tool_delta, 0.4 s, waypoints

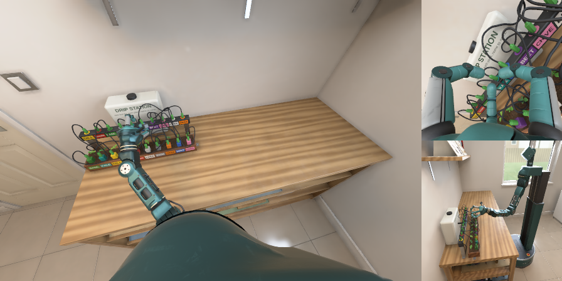R -366 475 501, -20 21 96, 5 98 -20, 29, tips 0 -23 137, 19 11 137, -20 11 137. Base. Camera 710, 0 77 64, 100 0 0

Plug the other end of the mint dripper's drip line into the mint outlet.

R503521401500500500516t500492500i507504500m493504500
